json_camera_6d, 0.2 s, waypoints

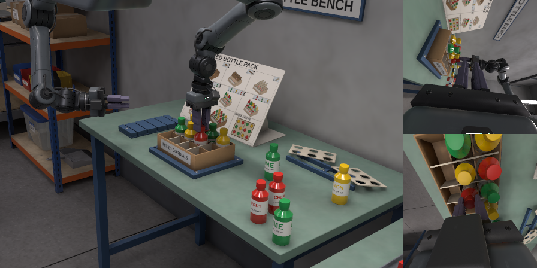R -1 -25 1637, -2 93 37, 79 -21 58, 25. L -261 -111 1710, 100 1 5, 3 -93 -37, 14. Base. Camera 704, 3 -93 -37
{"right": {"position": [-0.001, -0.025, 1.637], "rotation": [-0.612, -0.305, 0.729, 0.790, -0.207, 0.577], "gripper": 0.025}, "left": {"position": [-0.261, -0.111, 1.710], "rotation": [-0.046, -0.370, 0.928, 0.030, -0.929, -0.369], "gripper": 0.014}, "base": [0.000, 0.000, 0.000]}

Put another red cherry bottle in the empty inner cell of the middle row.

{"right": {"position": [-0.001, -0.020, 1.638], "rotation": [-0.612, -0.308, 0.729, 0.791, -0.214, 0.573], "gripper": 0.040}, "left": {"position": [-0.261, -0.111, 1.710], "rotation": [-0.045, -0.369, 0.928, 0.029, -0.929, -0.368], "gripper": 0.014}, "base": [0.000, 0.000, 0.000]}
